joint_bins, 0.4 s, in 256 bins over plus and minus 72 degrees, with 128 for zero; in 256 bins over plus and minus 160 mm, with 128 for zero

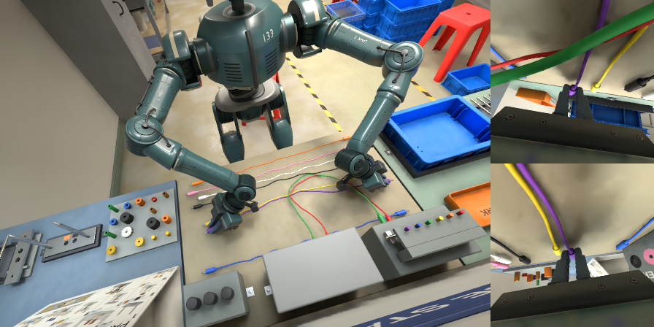R joints 92 25 -124 88 -112 92 -33, 504 -272 828, 13 -67 -73, 98 19 -1, 12. L joints 88 31 -119 86 -120 94 -38, 518 316 831, 13 69 -71, -98 18 -1, 12. Torso joints 369. Base. Camera 781 -130 1538, -57 3 -82, 25 96 -14

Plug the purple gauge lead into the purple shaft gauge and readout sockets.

139 138 128 165 127 138 141 0 140 145 125 176 125 141 139 0 129 128 128 128
